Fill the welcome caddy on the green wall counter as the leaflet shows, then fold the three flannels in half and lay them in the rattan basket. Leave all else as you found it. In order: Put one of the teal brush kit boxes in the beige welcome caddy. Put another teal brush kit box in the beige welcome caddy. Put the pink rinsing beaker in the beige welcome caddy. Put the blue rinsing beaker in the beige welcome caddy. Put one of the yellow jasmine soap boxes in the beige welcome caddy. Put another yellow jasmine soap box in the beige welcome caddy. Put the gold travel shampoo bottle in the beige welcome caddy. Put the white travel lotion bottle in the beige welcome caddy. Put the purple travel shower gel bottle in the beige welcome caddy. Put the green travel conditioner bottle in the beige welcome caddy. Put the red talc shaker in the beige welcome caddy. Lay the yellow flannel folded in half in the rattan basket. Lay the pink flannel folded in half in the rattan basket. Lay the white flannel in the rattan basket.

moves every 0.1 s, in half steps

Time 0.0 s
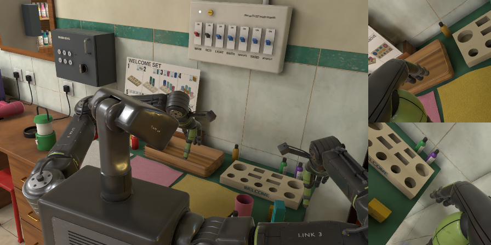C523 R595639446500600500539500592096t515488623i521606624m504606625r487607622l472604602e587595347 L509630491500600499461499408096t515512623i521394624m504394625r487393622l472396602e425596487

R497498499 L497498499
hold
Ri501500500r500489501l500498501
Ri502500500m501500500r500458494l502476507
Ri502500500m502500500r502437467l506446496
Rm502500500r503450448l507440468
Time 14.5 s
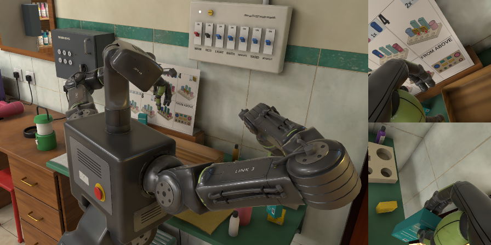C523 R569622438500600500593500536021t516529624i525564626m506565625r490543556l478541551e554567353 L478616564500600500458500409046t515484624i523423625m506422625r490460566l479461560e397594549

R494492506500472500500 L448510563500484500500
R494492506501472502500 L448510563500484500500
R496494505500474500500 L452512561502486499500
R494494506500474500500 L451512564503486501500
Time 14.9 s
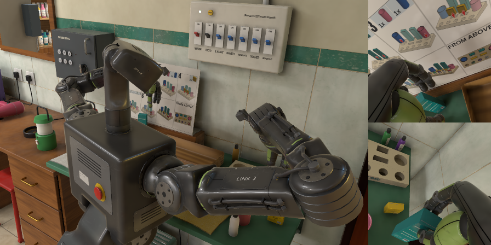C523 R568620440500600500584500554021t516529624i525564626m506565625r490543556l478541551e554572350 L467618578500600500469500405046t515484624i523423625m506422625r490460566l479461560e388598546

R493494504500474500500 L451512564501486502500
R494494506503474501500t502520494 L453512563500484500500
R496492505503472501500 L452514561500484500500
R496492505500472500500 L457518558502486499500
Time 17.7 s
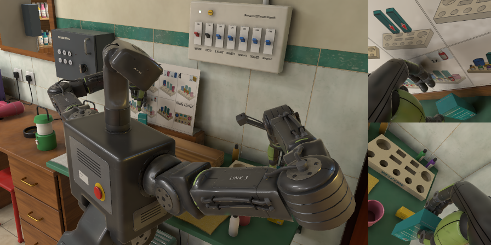C523 R567620441500600500554500584021t515529625i524563625m506564625r490543556l478541551e549571344 L452632601500600500487500401046t515484624i523423625m506422625r490460566l479461560e381601542

R525528462501476502500
R527530461500472500500e518616473
R523530470500470500500e506578484
R520520487500474500500e507548496
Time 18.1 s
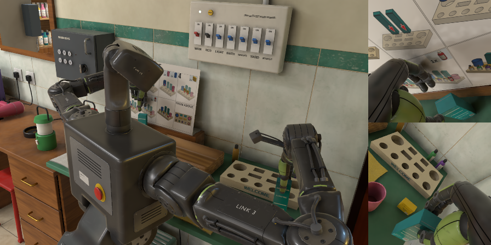C523 R573626434499600501536500593021t515528625i523563625m506564625r490543556l478541551e552592338 L452631600500600500487500401046t515484624i523423625m506422625r490460566l479461560e381602542

R518506509499490498500 L498500501
R520498530499504498500e571638571
R524490547500510500500e577634610
R521480561498512501500e568584618
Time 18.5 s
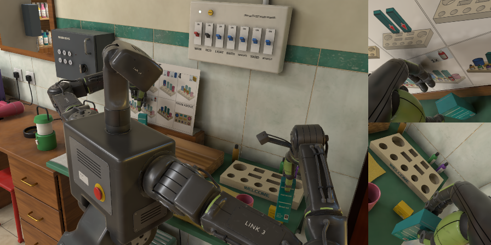C523 R577627439500600501534499594021t515528625i523563625m506564625r490543556l478541551e563616351 L452631601500600500487500401046t515484624i523423625m506422625r490460566l479461560e381602542

R518478567497512499500
R516480568499512498500
R515486567502510499500
R514494565502508499500
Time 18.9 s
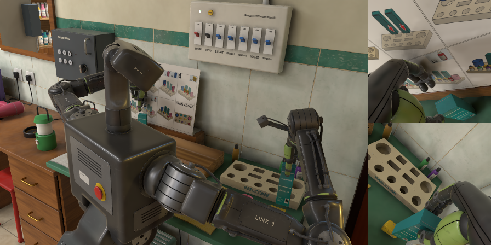C523 R581623455499600500542501591021t515528625i523563625m506564625r490543556l478541551e573622373 L452632601500600500487500401046t515484624i523423625m506422625r490460566l479461560e381601542

R516500564502508499500
R515502567502508499500
R515504567500506500500
R514504565501506502500
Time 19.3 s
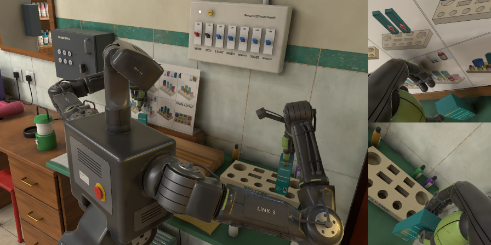C523 R584624470499600500546501589021t515528625i523563625m506564625r490543556l478541551e576623389 L452632601500600500487500401046t515484624i523423625m506422625r490460566l479461560e381602542

R514504565503508501500
R514504565502508499500
R514504565502506499500
R514502565502506499500
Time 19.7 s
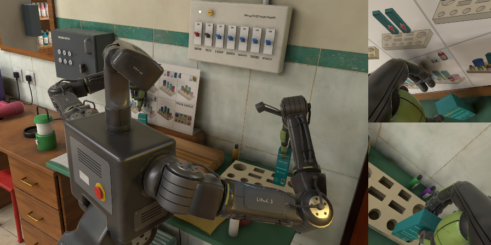C523 R588625485498600500551501586021t515528625i523563625m506564625r490543556l478541551e576622403 L452632601500600500487500401046t515484624i523423625m506422625r490460566l479461560e381602542

R514504565503506501500
R515504567503506501500
R516508564502508499500
R516512561502506499500
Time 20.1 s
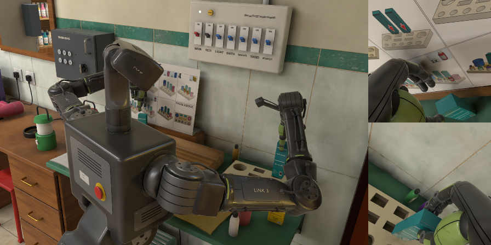C523 R591627500498600501555501583021t515528625i523563625m506564625r490543556l478541551e574620416 L452632601500600500487500401046t515484624i523423625m506422625r490460566l479461560e381602542

R518522556
R518526548502502499500
R514524536
R510520522
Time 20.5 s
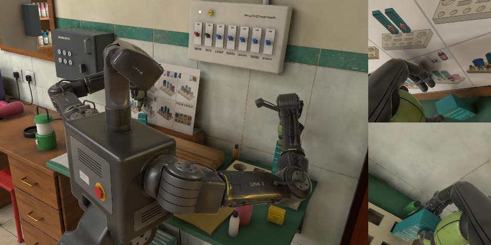C523 R594632512498600501557501582021t515528625i523563625m506564625r490543556l478541551e571620424 L452632601500600500487500401046t515484624i523423625m506422625r490460566l479461560e381602542

R506510508t502521493i499488496m499493497
hold
hold
hold
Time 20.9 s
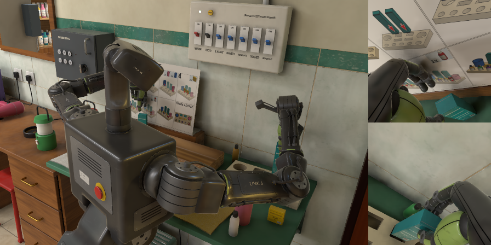C523 R595634513498600501557500582021t515529624i524563625m506564625r490543556l478541551e571621425 L452632601500600500487500401046t515484624i523423625m506422625r490460566l479461560e381602542

hold
hold
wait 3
R501500497497502499500
R501502497496502501500
